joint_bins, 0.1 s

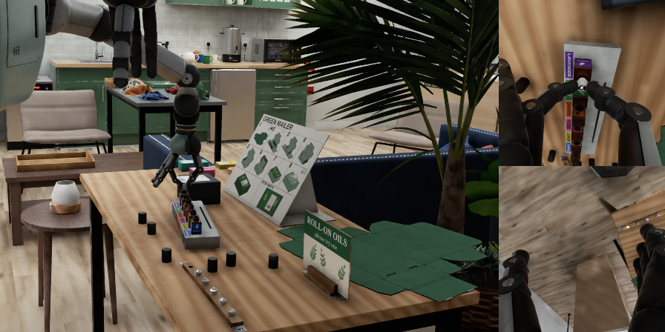R joints 165 55 -134 131 -84 42 62, 365 -302 499, 0 0 -100, 0 100 0, 126, tips 0 -75 145, 23 74 147, 0 74 147, -23 74 147. L joints 77 80 -108 78 -60 5 -81, 395 618 104, -2 -2 -100, 99 16 -2, 8, tips 0 14 144, 23 -87 141, 0 -11 146, -23 -85 142. Torso joints 851. Base. Camera 487 -1164 566, 5 97 -22, 100 -5 3

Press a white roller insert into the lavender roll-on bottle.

128 128 128 128 128 128 128 255 128 128 128 128 128 128 128 128 128 128 128 128 127 127 128 127 129 128 128 0 128 128 128 128 128 128 128 128 128 128 128 128 128 128 128 128
